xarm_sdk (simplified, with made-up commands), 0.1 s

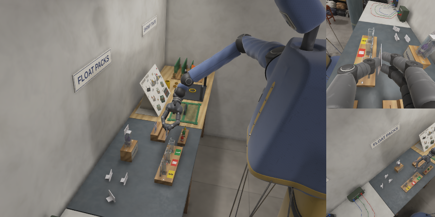R 610 -361 169, 6 86 -51, 100 -2 9, 0, tips 0 -11 177, 15 10 178, -15 8 177. Base. Camera 288 994 1103, 22 -84 -50, -96 -27 3
arm.set_servo_cartesian([609.9, -361.0, 168.9, 170.2, -58.7, 97.4])
arm.set_gripper_position(0)
arm.move_thumb(0.0, -10.8, 176.6)
arm.move_index(15.2, 9.5, 178.0)
arm.move_middle(-15.2, 8.3, 177.3)
base.move(0.0, 0.0, 0.0)

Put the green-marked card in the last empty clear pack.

arm.set_servo_cartesian([598.2, -335.9, 183.4, 174.2, -61.5, 94.4])
arm.move_thumb(0.0, -6.5, 174.6)
arm.move_index(15.2, 5.9, 176.3)
arm.move_middle(-15.2, 5.1, 175.9)
base.move(0.0, 0.1, 0.0)
